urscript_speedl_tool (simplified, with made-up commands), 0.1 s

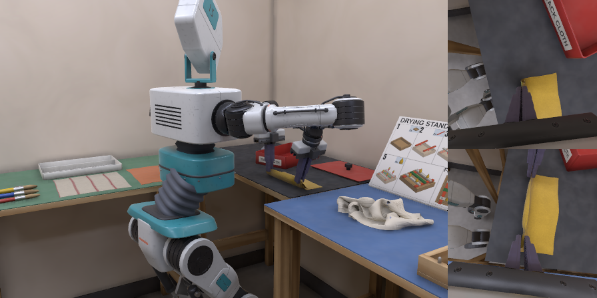R 283 443 1525, -16 93 34, 89 -2 46, 8. L 189 447 1707, 1 100 0, 89 -1 46, 2. Base. Camera 484, 0 21 98, 100 1 0

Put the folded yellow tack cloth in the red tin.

right: speedl(in_tool([0.064, 0.083, -0.154, -0.02, 0.00, 0.04]), a=5)
right: rq_move(246)
left: speedl(in_tool([0.004, 0.078, -0.174, -0.03, -0.03, 0.04]), a=5)
left: rq_move(244)
set_base([0.000, 0.000, 0.00])
